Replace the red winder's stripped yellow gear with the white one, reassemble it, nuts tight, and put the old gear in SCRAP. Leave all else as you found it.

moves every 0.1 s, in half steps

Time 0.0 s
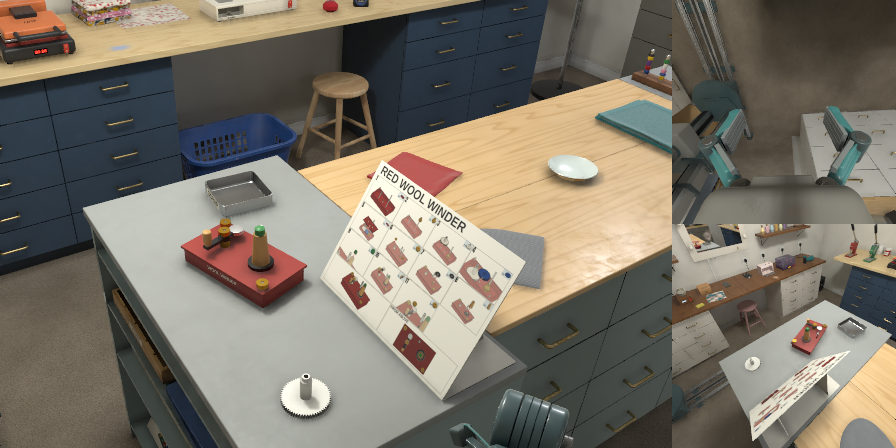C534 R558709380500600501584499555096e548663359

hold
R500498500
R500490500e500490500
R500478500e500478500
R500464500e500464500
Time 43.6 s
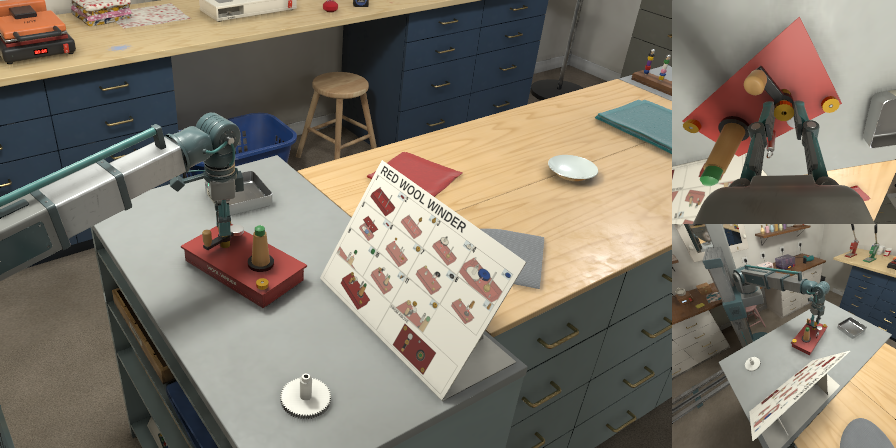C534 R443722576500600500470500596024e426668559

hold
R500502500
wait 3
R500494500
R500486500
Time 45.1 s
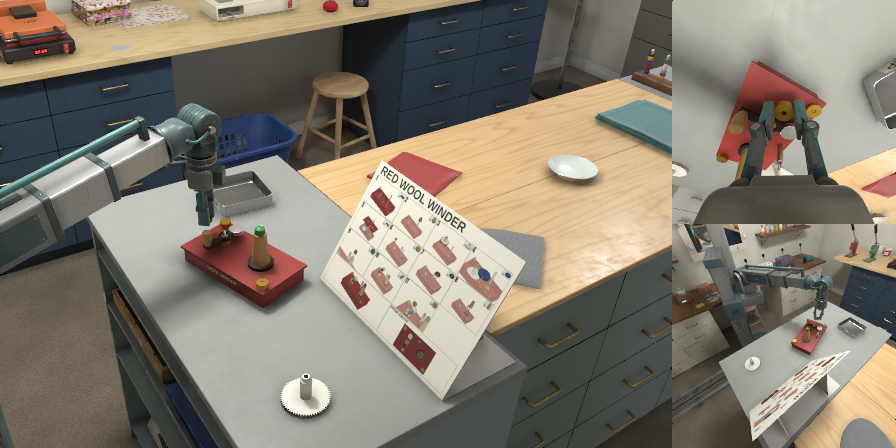C534 R431722584500600500520500598024e415668565

R420570555500594500500
R430574548500582500500
R451572533502560501500
R467566521502540501500
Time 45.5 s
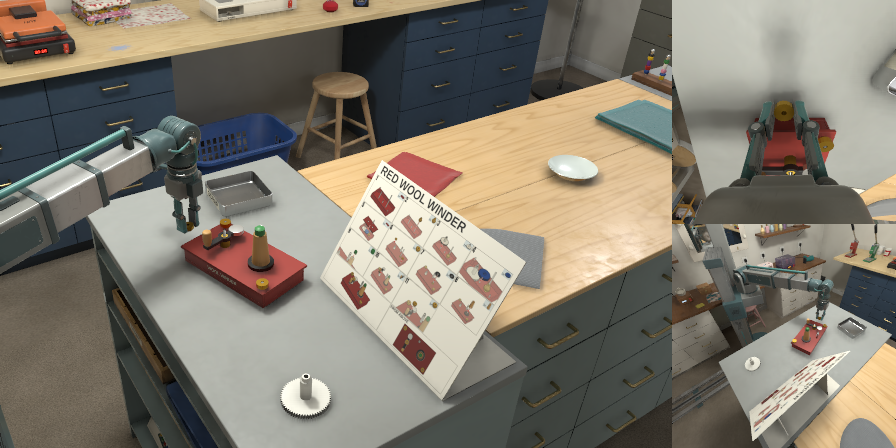C534 R419734593500600500564500577024e404678572

R485554511
R494540505500508500500
R499526502
R500516500500500500511
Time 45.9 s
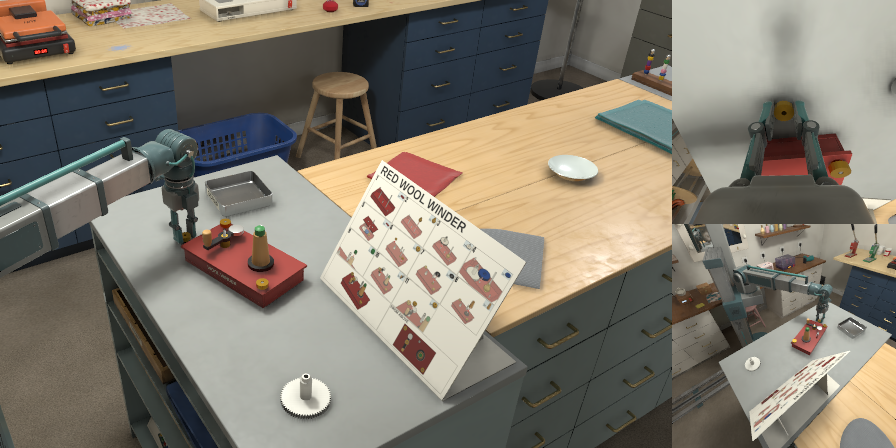C534 R417742594500600500570500571024e402685574

hold
hold
hold
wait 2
R500492500
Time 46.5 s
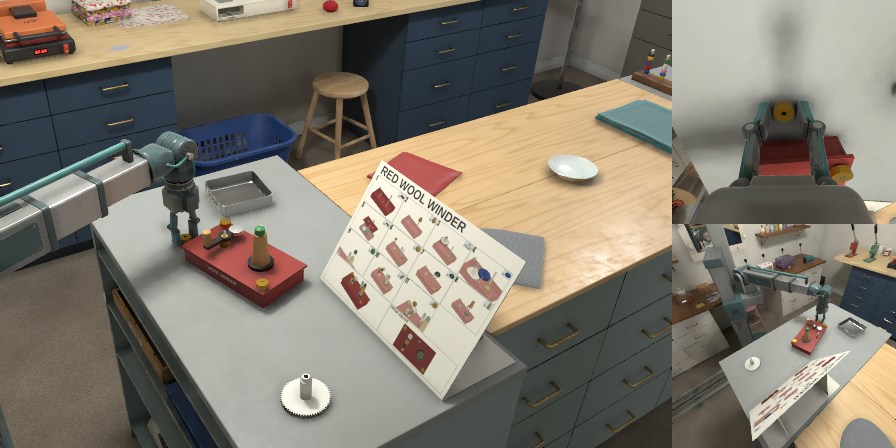C534 R417743594500600500570500571036e403686573

R500484500
R500472500
R501460498500504500505
R510444493500518500500
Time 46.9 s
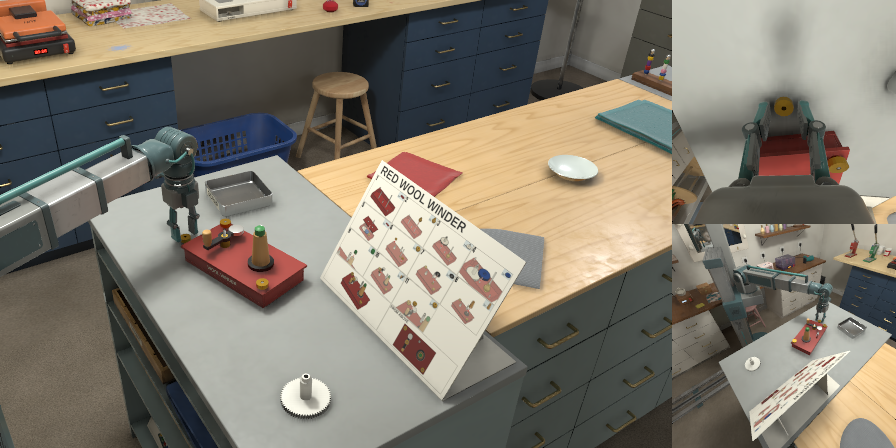C534 R417739594500600500571500571036e403682573

R522430484500536500500
R543424472500568500500
R559424459500594500500
R573434451500614500500
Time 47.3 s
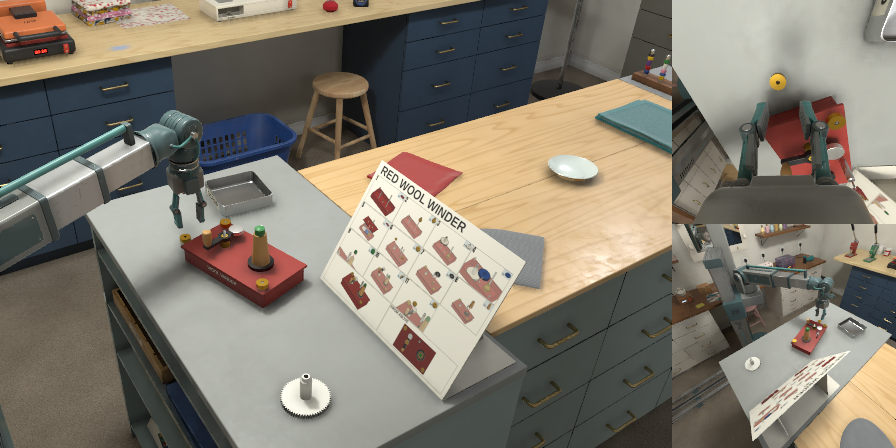C534 R423726590500600500590500544041e407672570

R579446446500622500500
R579460446500626500500
R578470448500622500500
R567482455500606500500
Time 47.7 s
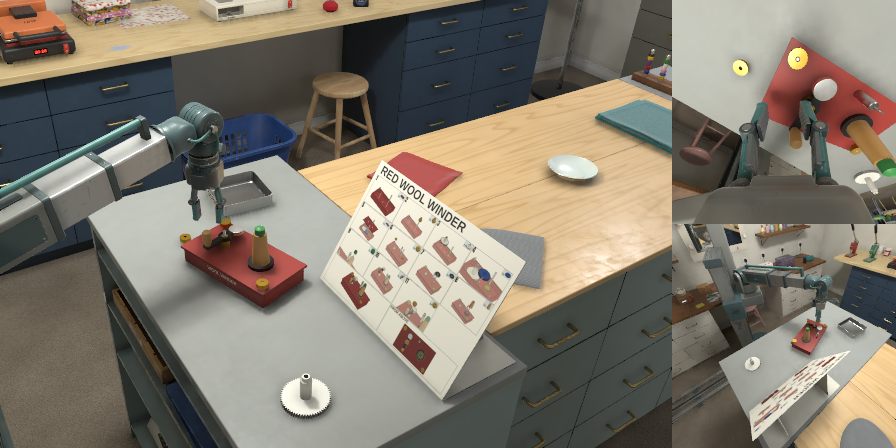C534 R436719581500600501597500475040e419665563

R554492463497584500500
R535502476497556500500
R519508487498534499500
R508508493
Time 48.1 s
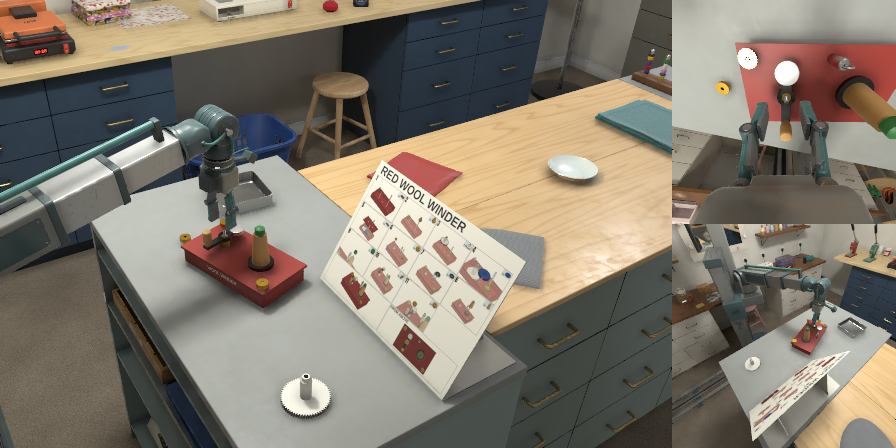C534 R443718576500600500579500439041e425665559

hold
hold
hold
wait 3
R502508501
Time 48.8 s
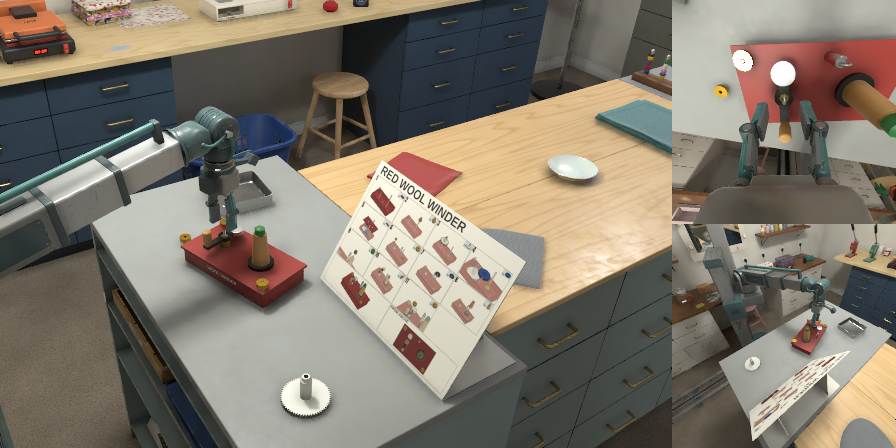C534 R443719576500600500578500437041e425665559

R502518501
R502530501
R500536500
R500536500
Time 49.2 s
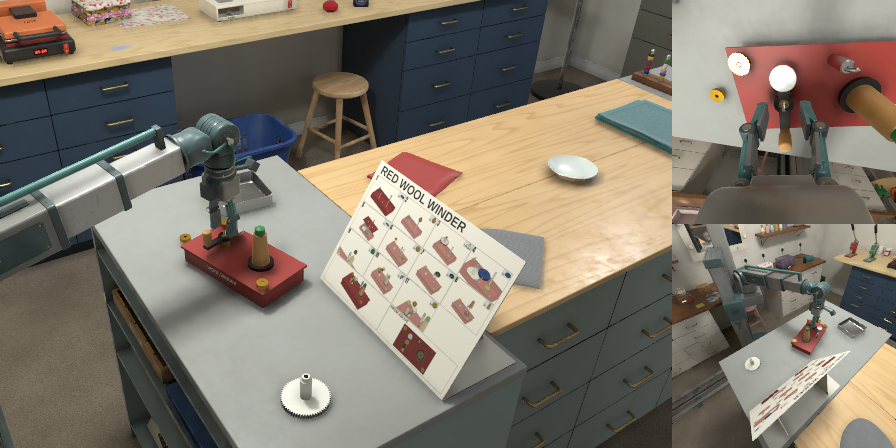C534 R444723576500600500578500437040e426669559

R500530500
R500520500502500501500
R500512500
hold
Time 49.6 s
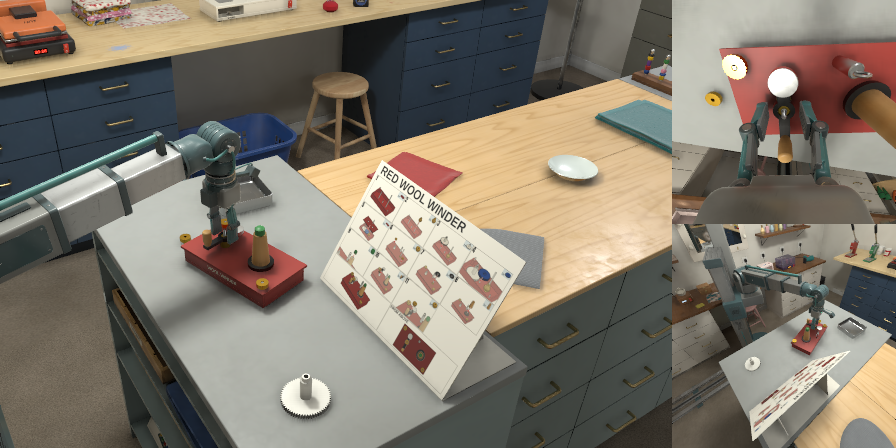C534 R444727576500600500578500437041e426672558

hold
hold
R500500500500500500477
hold
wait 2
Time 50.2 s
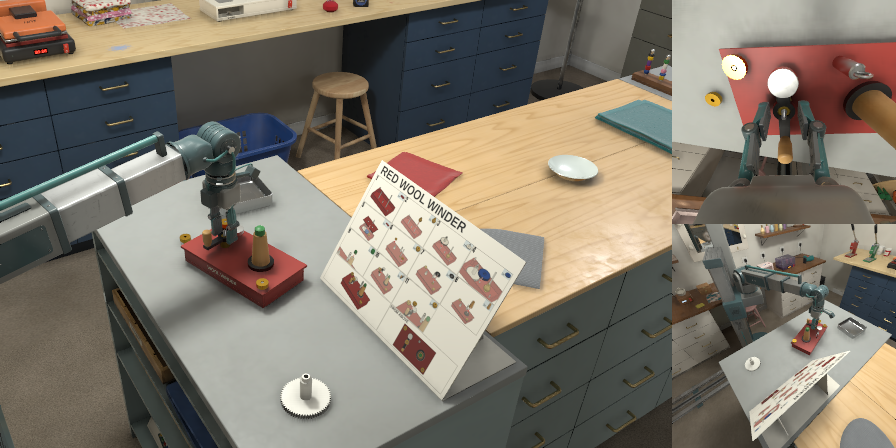C534 R444727576500600500578500437031e426672558

hold
hold
hold
hold
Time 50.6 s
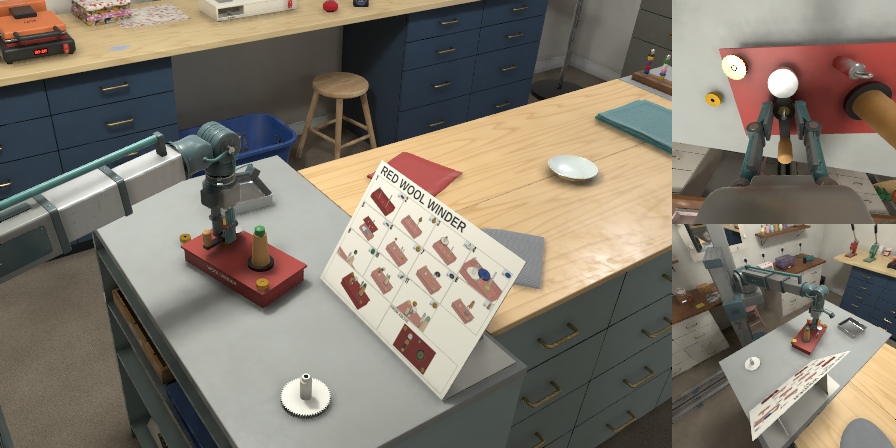C534 R444727576500600500578500437028e426672558

hold
hold
R500490500
R500478500
R500456500
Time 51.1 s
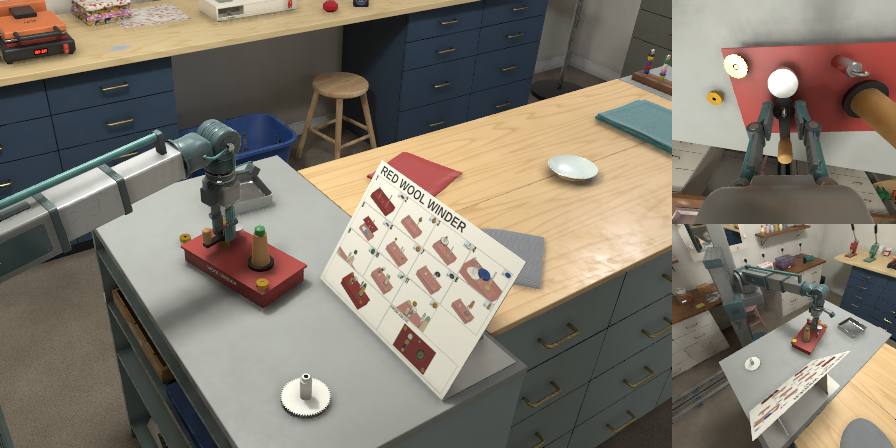C534 R444725576500600500578500437028e426671558

R498442503
R485446521500502500500
R470464545
R454492570500504500500
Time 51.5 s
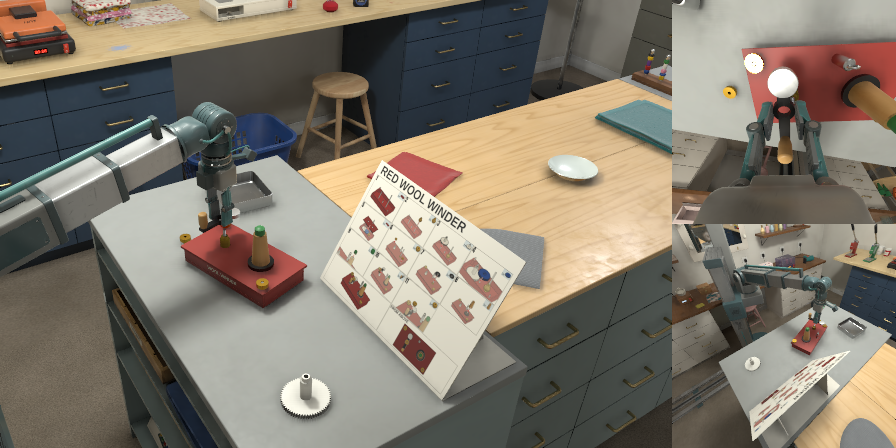C534 R441717580500600500577500437028e424664561

R441514588500506500500
R434534598500506500500
R431544605500506500500
R429552607500506500500
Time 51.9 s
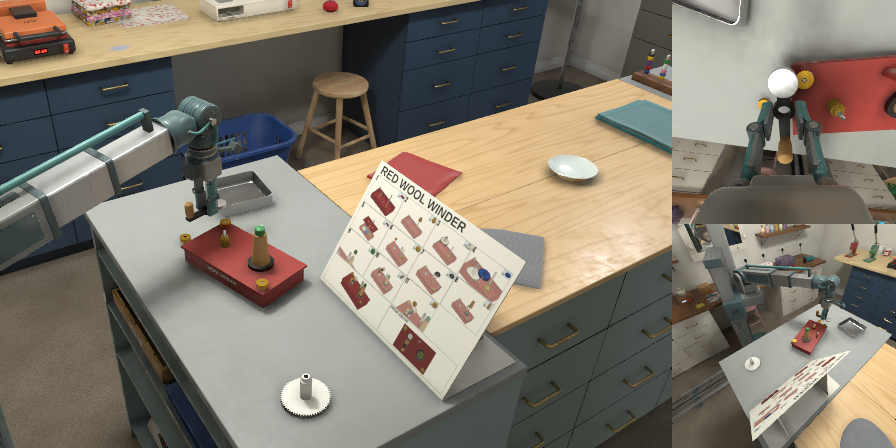C534 R430722597500600500575500434028e416667575

R429558607500506500500
R434562598502506501500
R442566586
R454564566502504501500
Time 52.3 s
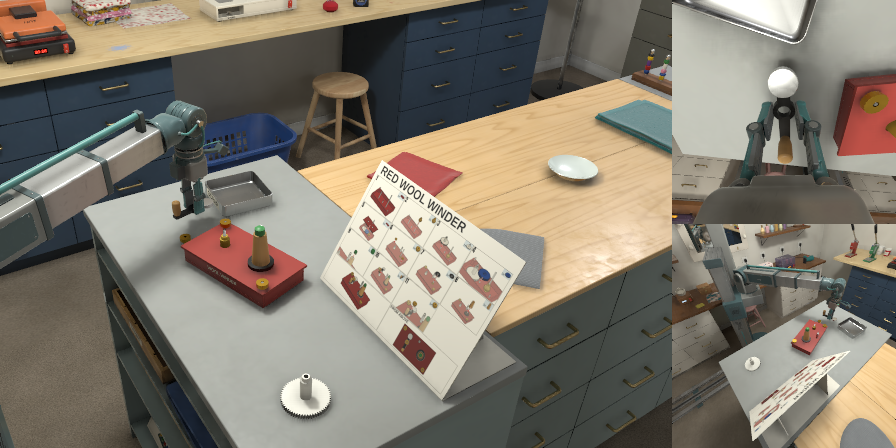C534 R419733613500600500573500432028e406676590

R467562548
R480550527
R492540511
R498526503
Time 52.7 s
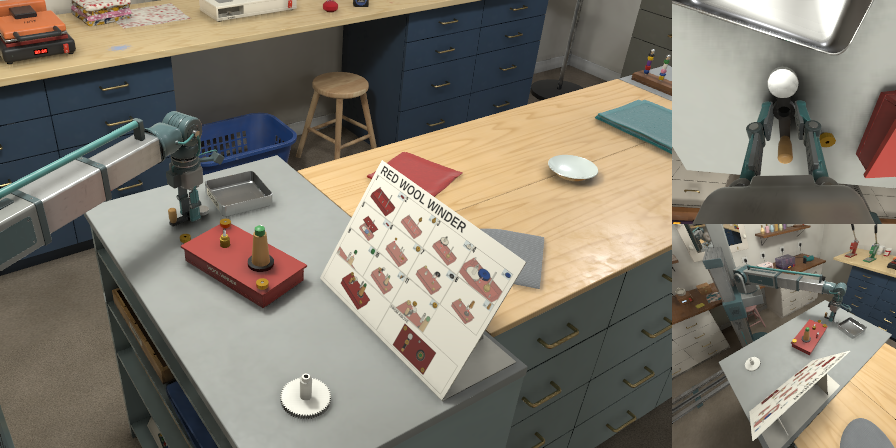C534 R416742617500600500572500431028e403684596

R500516500500500500512
hold
hold
hold
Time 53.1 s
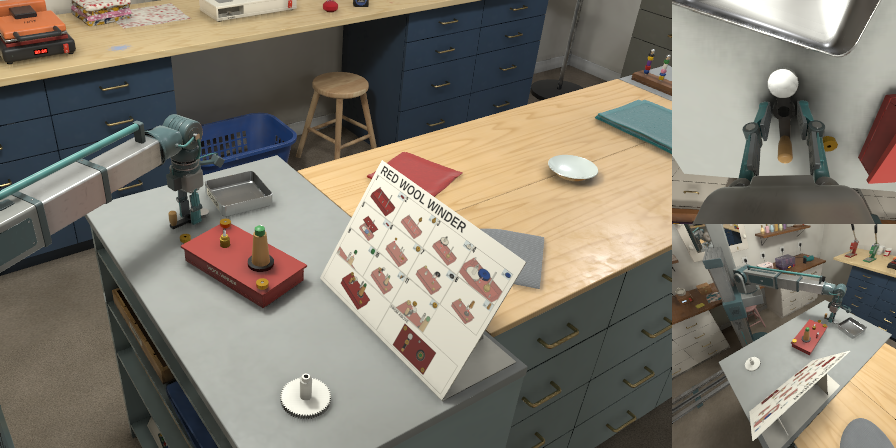C534 R416743617500600500572500431039e403686596

hold
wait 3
R500480500
R501460498500500500493
R508440489500504500500
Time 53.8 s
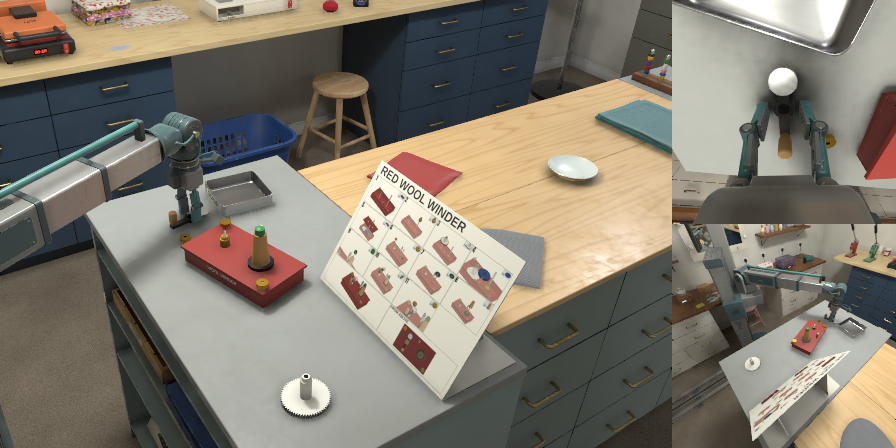C534 R416740617500600500572500431040e403684596

R518430479500508500500
R535426459500516500500
R550424442500522500500
R563426424500528500500
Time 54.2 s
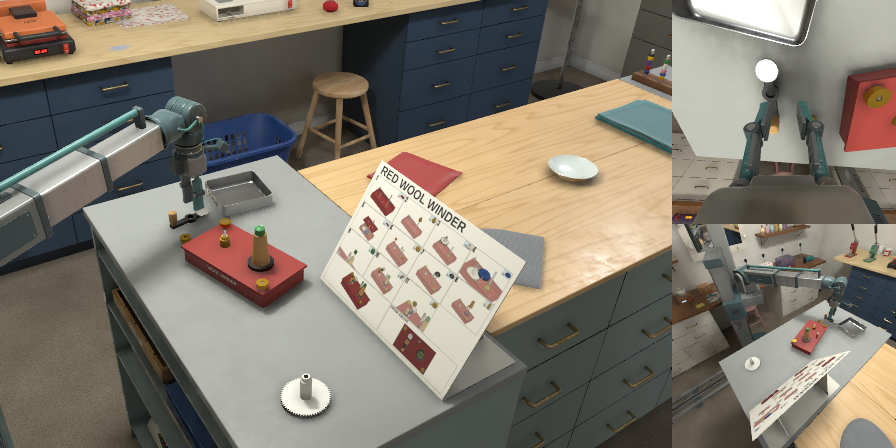C534 R421728612500600500567500426033e407673591

R571428416500532500500
R576432409500534500500
R578436406500536500500
R580440405500536500500
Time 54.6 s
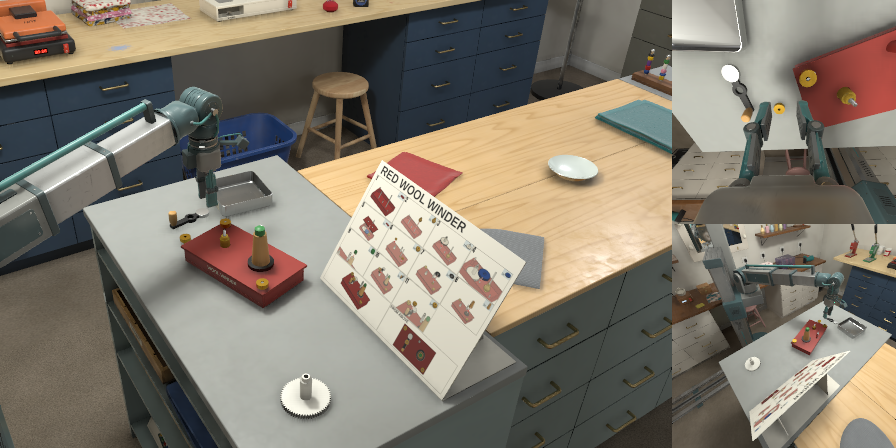C534 R433716597500600501551501414033e417663577

R581444403497536500500
R584448402497536500500
R584452402498536499500
R585456401500538500500
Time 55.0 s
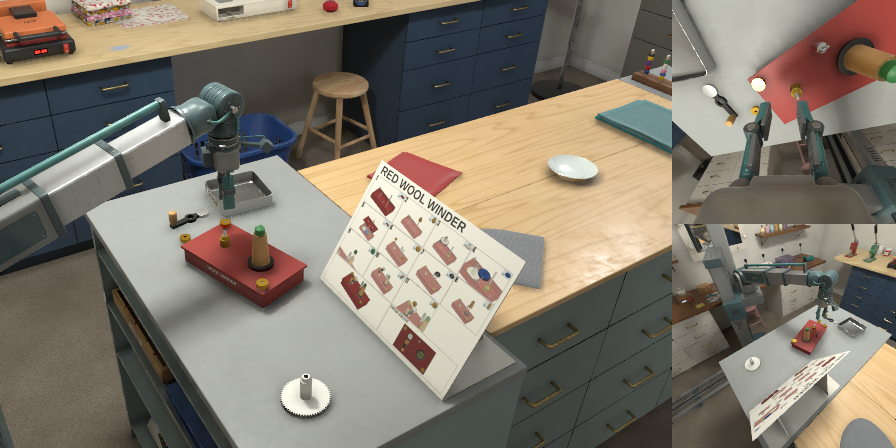C534 R447707581500600500532500405033e429655563

R583462400500538500500
R580470405500536500500
R572480414498532499500
R556492434498524499500
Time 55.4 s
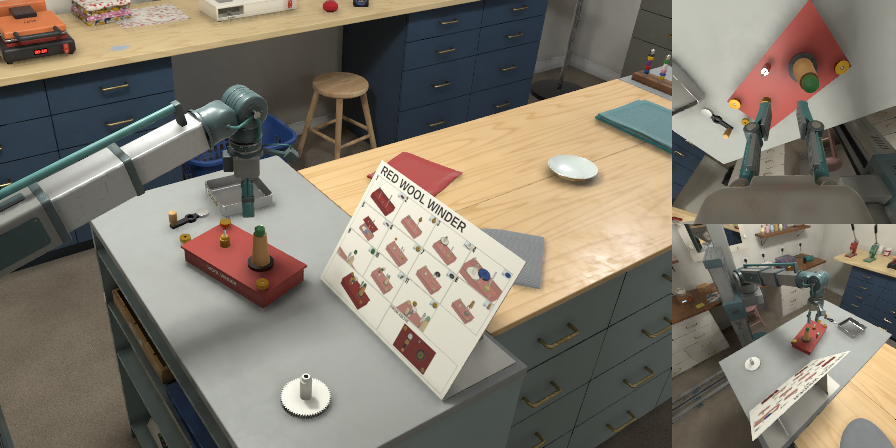C534 R460702564500600501512501401033e441651549

R540502452498518499500
R523508472
R512512487500506500500
hold
